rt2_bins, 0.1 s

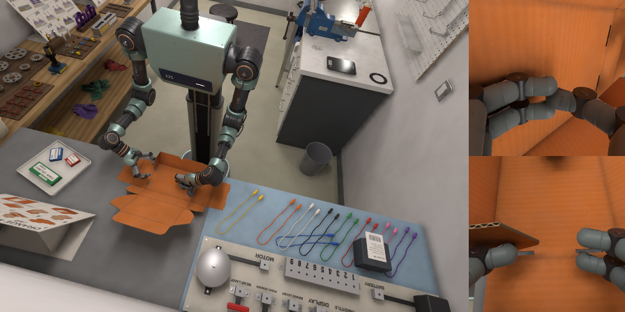R 385 -97 894, -1 71 -70, 100 2 0, 48, tips 0 -33 129, 12 32 131, -12 32 131. L 398 48 866, 1 -70 -71, -1 -71 70, 0, tips 0 8 128, 12 0 127, -12 0 127. Base. Camera 863 344 1914, -56 -7 -83, -27 96 10

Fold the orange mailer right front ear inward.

0 123 138 126 128 128 128 159 128 128 128 128 128 128 128 128 128 128 128 128 128 128 128 255 128 128 128 128 128 128 128 128 128 128 128 128
